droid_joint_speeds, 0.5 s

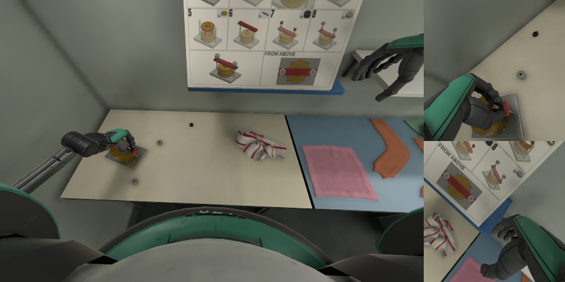R joints 12 61 19 119 69 -93 9, 419 -378 1193, 0 1 -100, 98 18 0, 65, tips 15 7 124, 21 86 126, 4 86 125, -13 87 122, -28 89 109. L joints -21 55 -1 113 34 -47 27, 395 362 881, 0 0 -100, -100 0 0, 13, tips 15 -30 125, 24 -58 126, 6 -59 126, -10 -43 56, -22 -42 51. Torso joints 385. Base. Head 2 55. Camera 79 3 1431, 55 2 -83, 4 -100 0

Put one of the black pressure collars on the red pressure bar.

[0.00, 0.00, 0.00, 0.00, 0.00, 0.00, 0.00, 0.33, 0.000, 0.000, 0.000, 0.000, 0.000, 0.000, 0.000, 0.000, 0.000, 0.000, 0.000, 0.000, 0.000, 0.000, 0.000, 0.00, 0.00, 0.00, 0.00, 0.00, 0.00, 0.00, 0.79, -0.002, 0.029, 0.006, 0.003, -0.018, 0.004, 0.001, -0.020, 0.005, 0.000, 0.000, 0.000, 0.000, 0.000, 0.000, 0.000, 0.000, 0.000, 0.000, 0.00, 0.00]
